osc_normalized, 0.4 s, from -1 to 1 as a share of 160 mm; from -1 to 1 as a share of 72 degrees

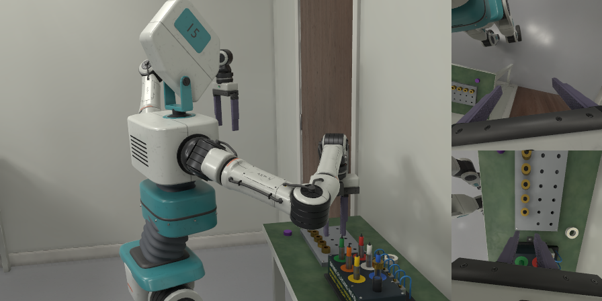R 394 -337 106, 0 0 -100, 88 -47 0, 37. L 360 255 343, 0 0 -100, 0 100 0, 128. Base. Camera -417 -1294 652, 43 87 -23, 89 -45 -5

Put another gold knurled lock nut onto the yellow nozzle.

[0.050, 0.252, -0.225, 0.000, -0.001, 0.215, 0.42, 0.000, 0.000, 0.000, 0.000, 0.000, 0.000, -1.00, 0.000, 0.000, 0.000]
